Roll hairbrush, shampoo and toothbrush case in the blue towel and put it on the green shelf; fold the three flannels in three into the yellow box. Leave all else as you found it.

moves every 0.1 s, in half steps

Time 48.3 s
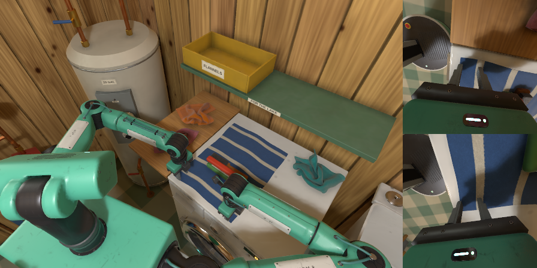C549 R520726339500600500567500575036e589664279 L470727385500600500566500575036e384662420

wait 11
L497502500
hold
L498504499
R498502499
hold
R500504500
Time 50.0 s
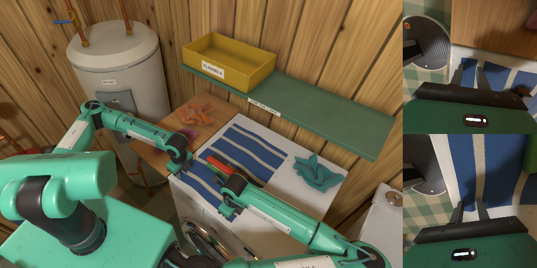C549 R520726339500600500566500575032e589664279 L470727385500600500566500575032e384662420

hold
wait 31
R498504499500502500496 L498506499500500500495
hold
L497504500
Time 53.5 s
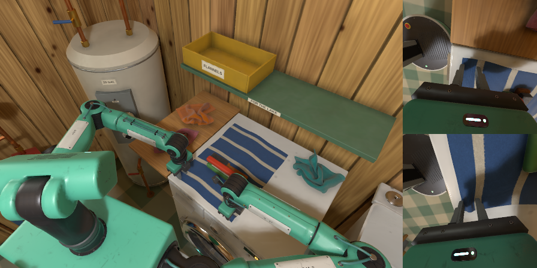C549 R520726339500600500566500575028e589664279 L470727385500600500566500575027e384662420

R498504499501500498497
hold
R498504499498500499500
R500504500498500499497 L498504499500500500496
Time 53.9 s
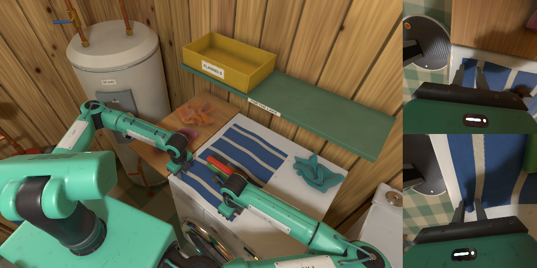C549 R520726339500600500566500575022e589664279 L470727385500600500566500575027e384662420

hold
R498502499
R498502499500500500500
R498504499
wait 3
L497506500
hold
hold
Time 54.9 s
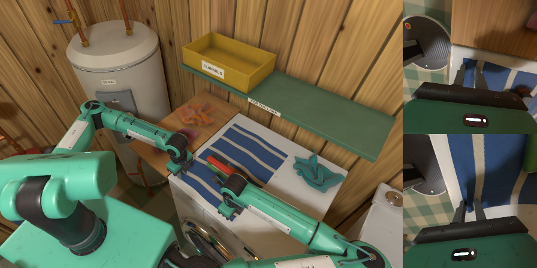C549 R520726339500600500566500575022e589664279 L470727385500600500566500575023e384662420

L497504500
hold
hold
hold
hold
hold
hold
hold
L498506499
hold
L497504500
hold
hold
hold
hold
hold
hold
hold
L498506499
hold
L497504500
hold
hold
hold
hold
hold
L498506499
hold
L498504499
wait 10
R498504499500500500497 L497506500501500498495
hold
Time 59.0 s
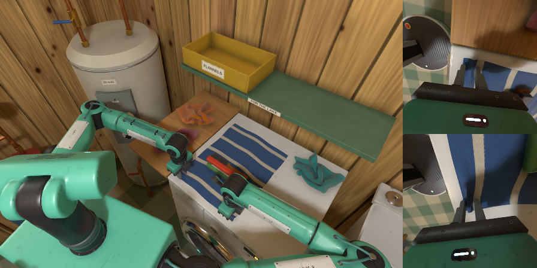C549 R520726339500600500566500575019e589664279 L470727385500600500566500575018e384662420

R500502500500500500497 L498504499
R500504500
R498504499500500500497 L498504499500500500496
hold
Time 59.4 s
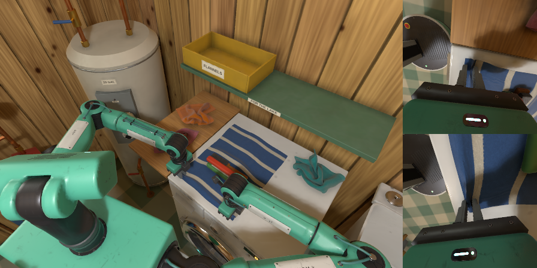C549 R520726339500600500566500575013e589664279 L470727385500600500566500575014e384662420

L497506500500500500497
L497504500
R498504499498500499497 L497504500500500500497
R498502499498500499497
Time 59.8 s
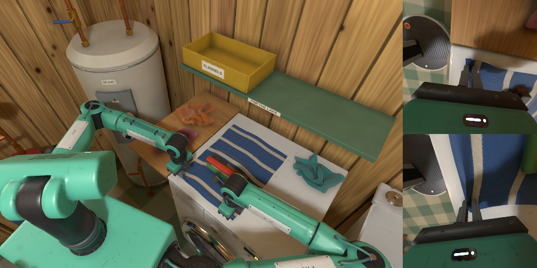C549 R520726339500600500566500575010e589664279 L470727385500600500566500575007e384662420

R498504499500500500497
hold
L498506499500500500497
hold
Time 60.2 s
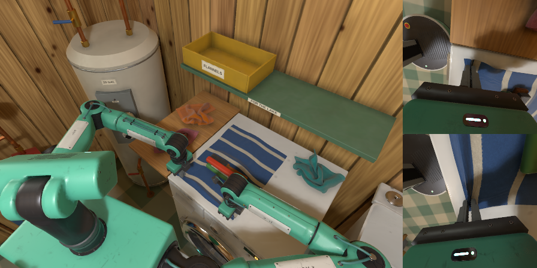C549 R520726339500600500566500575008e589664279 L470727385500600500566500575002e384662420

hold
L497504500
hold
R498502499
hold
R500504500
hold
hold
L497506497
hold
hold
L497504500
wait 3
R498502499
hold
R498504499 L497506497
hold
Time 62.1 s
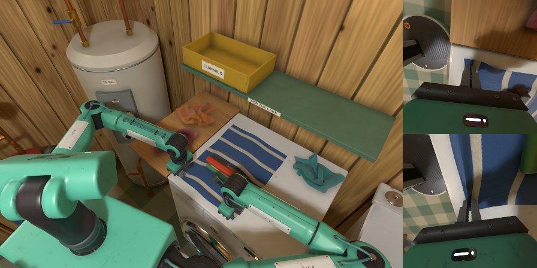C549 R520726339500600500566500575008e589664279 L470727385500600500566500575002e384662420

L497504500
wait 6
L497506497
hold
L497504500
hold
hold
hold
hold
hold
R498502499 L497506497
hold
R498504499 L496504499
hold
hold
hold
L498506499
hold
hold
L496504499
hold
hold
hold
R498502499
L498506499
R498504499
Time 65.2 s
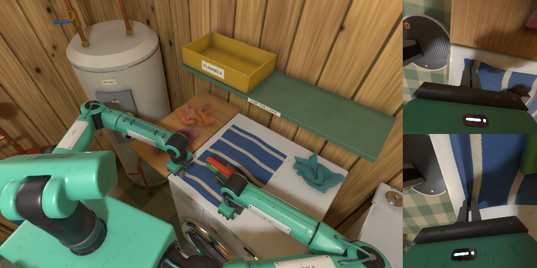C549 R520726339500600500566500575008e589664279 L470727385500600500566500575002e384662420

hold
L496504499
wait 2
R494498492496502502500 L491498492497500503500
R487494487493502505500 L484492484494500508500
R480490481491500508500 L478490479491500511500
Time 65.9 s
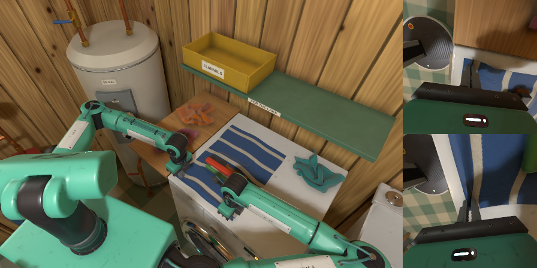C549 R519726338499600498566502575008e589664279 L469727384499600498566502575002e384662420

R476490475488500511500 L475488474490500512500
R475492471485500511500 L472492471487500513500
R475496471485500511500 L472494471487500513500
R473496473487500513500 L472496471485500511500
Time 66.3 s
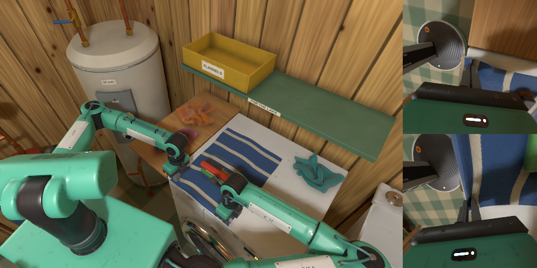C549 R514724332490599488566516574008e589665279 L463725378489599488565516574002e384662420

R472496471487500513500 L472498471485500511500
R472496469485500511500 L470500470487500513500
R472498469485500511500 L472498471487500513500
R476498475490500509500 L478498476490500509500
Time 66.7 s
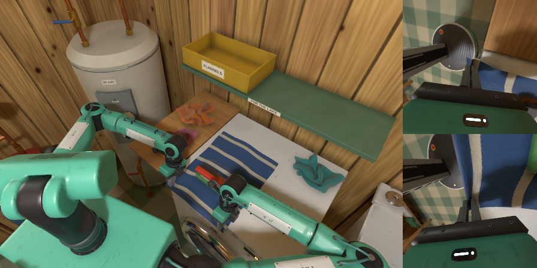C549 R508724326481595477563530571008e589666279 L458724372480596478563530571002e383665420

R483498483494500508500 L484500484494500508500
L489500491
R497500497
hold
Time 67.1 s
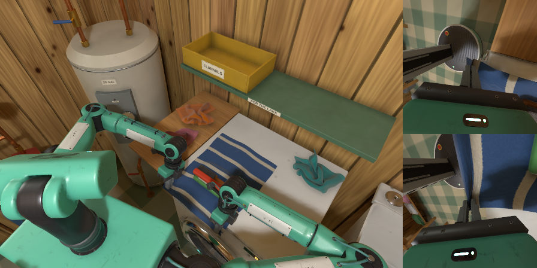C549 R506724324477594475562534570008e589667278 L456724370477594475562534571002e383665420

hold
R500488500497500500500 L502488501497500500500
R503476503496500502500 L503476505495500503500
R506468508493500505500 L506468508493500505500
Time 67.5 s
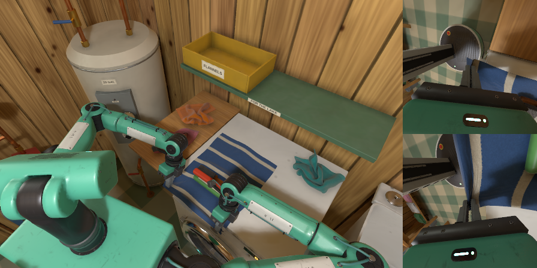C549 R507720325476593473562536570008e589666279 L457721371475593473562537570002e384665420

R509464510492500506500 L509462510492500506500
R510462513492500506500 L510460513492500506500
R511462515492500506500 L511462515492500506500e516480500
R514464517491500508500e499484510 L514464517491500508500
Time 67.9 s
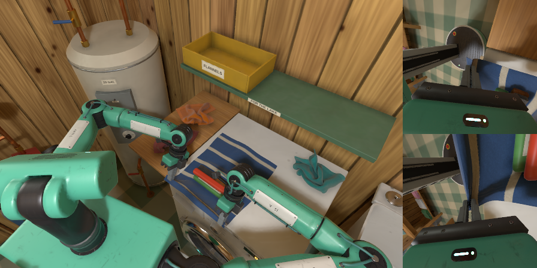C549 R510712328471590467560544567007e589663279 L459713374471590467560544567002e386661420

R516466518491500508500 L516466518491500508500
R517468520492500506500 L516470521491500508500
R518472523492500506500 L518474523491500508500e523472498
R521478525491500508500 L519476524491500508500e528462497
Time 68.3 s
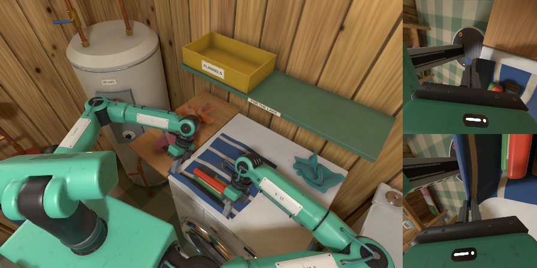C549 R514706333466586461557552564007e589661281 L464707379466585460557553564002e391657420

R522482526490500509500 L522480526492500509500e532476496
R522486526490500509500e500500513 L524486528491500508500e535480493
R524488528489500507500e498504522 L524488528491500508500e535472493
R523490529489500507500 L521490528490500509500e540468489
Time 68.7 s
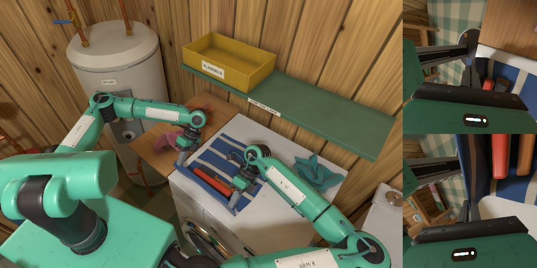C549 R520703339460580454553561559006e589661284 L470704385460579454553561559002e398651419

R524494528491500508500 L524494528490500509500e544478487
R524500528491500508500 L525498529491500508500e544494487
R524506528491500508500 L524504528492500509500e544510487
R524510528491500508500 L522510526491500508500e544504485
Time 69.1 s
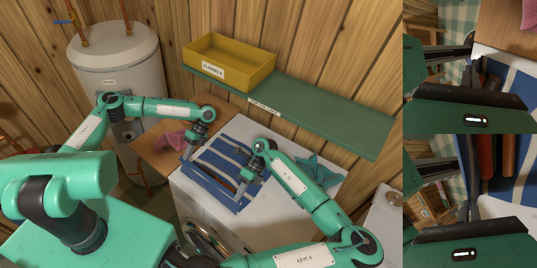C549 R526704346455573449549568554006e588662289 L476704392455572448548569554002e407648416

R522512526491500508500 L521516525491500508500e548502483
R519518524492500506500 L521518525494500508500e547510482
R518522523493500505500 L518522523493500505500
R516528518493500505500 L515528520493500505500
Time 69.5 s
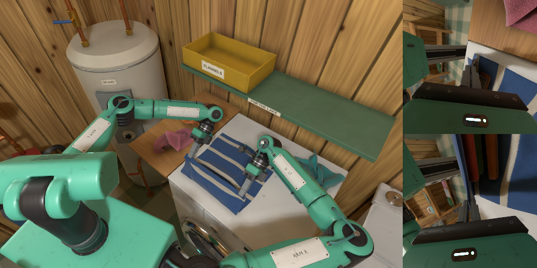C549 R531709351451567444545574550006e586665294 L480709397451567444544575550002e416650413

R513528516495500503500 L514530517496500505500
R508524509497500503500 L508524509497502503500
R503516505499500502500 L503516505
R500506503 L499506502500500500500
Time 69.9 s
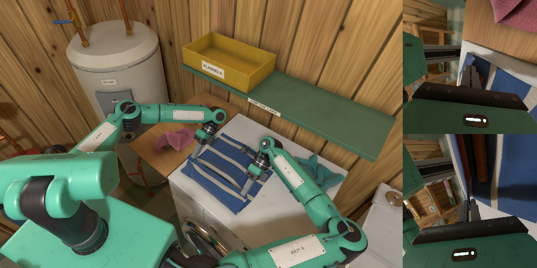C549 R533713354449564443543576548006e585668296 L483714400450564443543576548002e421656411

hold
hold
hold
R502504501 L500504503
R503510505503500497500 L504510508503500500500
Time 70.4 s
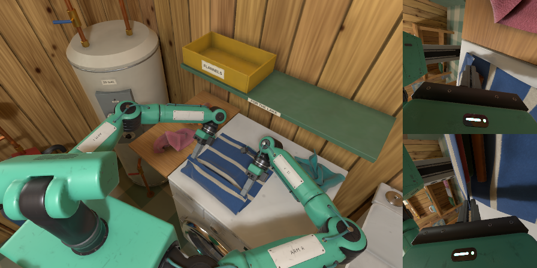C549 R533714354450565443543576548006e585669297 L483715400450565442543576548002e422656410

R505512509504498498500 L505514509504500498500
R505510507504498498500 L505512507504500498500
R503504503
R500500500
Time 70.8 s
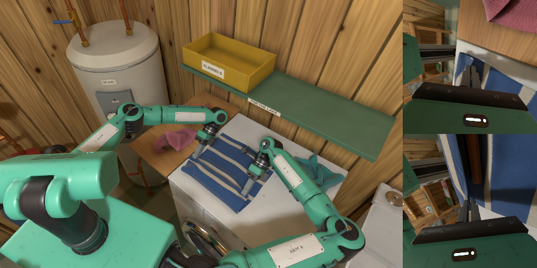C549 R535716356451567444544575550006e585669297 L484717402450566444543575550002e423658409

L497498500501500498500
hold
R497498497500500500530 L496498499500500500534
hold
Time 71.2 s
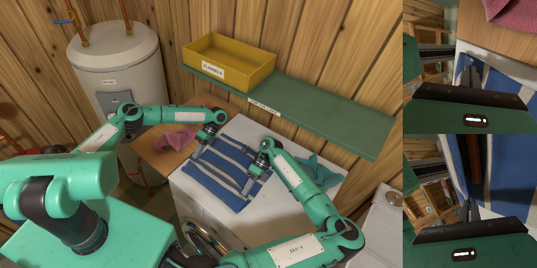C549 R535716356451567444544575550010e585669297 L484717402451567444544575550014e423657410

hold
hold
L498498499
hold
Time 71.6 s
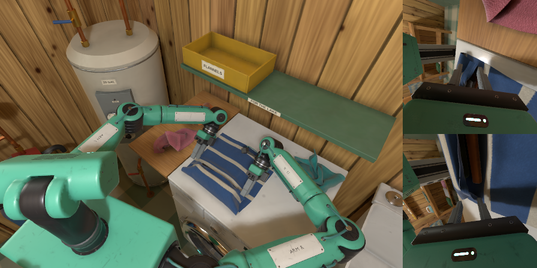C549 R535716355451567444544575550036e585669297 L484717402450566444544575550036e423657410

hold
hold
R505492509504500495500 L505492507504500495500e509490495
R516486521508502491500 L514486517508500491500
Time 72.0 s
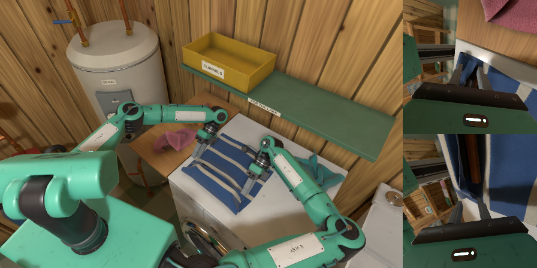C549 R536715357452569445545573552036e585668298 L485716403452568445545573552036e423656409

R524484530512502489500 L524482528512502489500
R530486536514500486500 L530486533514500486500
R532488537517500483500 L530490536518500484500
R529494534520500483500 L527496533520500483500
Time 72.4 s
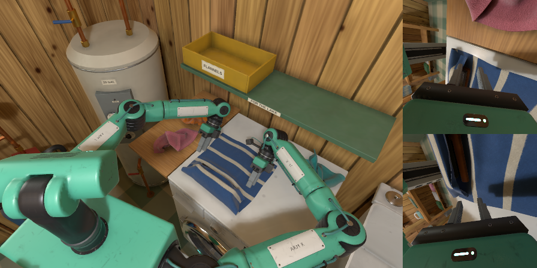C549 R543713365460579454553561559036e584665300 L492714411459579454552561559036e426653408

R526496532520500483500 L525498529520500483500e508480494
R524498530520500483500e499486507 L524498528520500483500
R524498528520498483500 L524496528518500481500
R522496526518500484500 L521498528517500483500
